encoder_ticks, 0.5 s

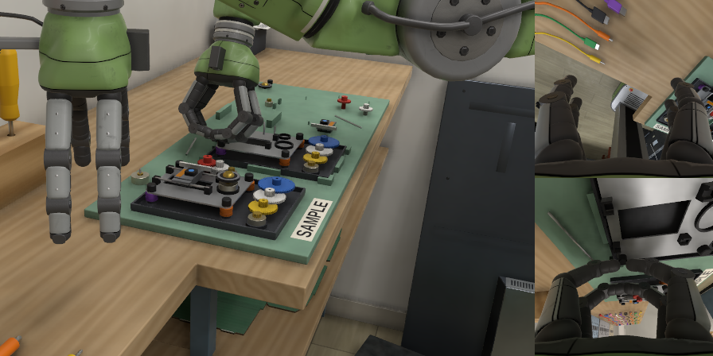R joints -14 3 39 64 159 127 -24, 508 17 42, -4 40 -91, -100 0 4, 6, tips 18 -12 130, 18 11 130, -18 6 129, -18 -6 129. L joints 30 -18 86 47 116 153 -154, 435 404 142, 0 0 -100, 51 -86 0, 126, tips 18 74 147, 18 -74 147, -18 -74 147, -18 74 147. Torso joints 745. Base. Camera 121 814 374, 32 -86 -40, -92 -38 6
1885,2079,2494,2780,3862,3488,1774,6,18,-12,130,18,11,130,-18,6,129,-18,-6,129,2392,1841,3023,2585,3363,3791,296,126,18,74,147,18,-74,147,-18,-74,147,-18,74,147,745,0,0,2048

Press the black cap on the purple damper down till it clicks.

1887,2078,2495,2782,3863,3491,1772,0,18,-7,128,18,2,126,-18,0,126,-18,0,126,2393,1838,3025,2586,3363,3792,294,126,18,74,147,18,-74,147,-18,-74,147,-18,74,147,745,0,0,2048
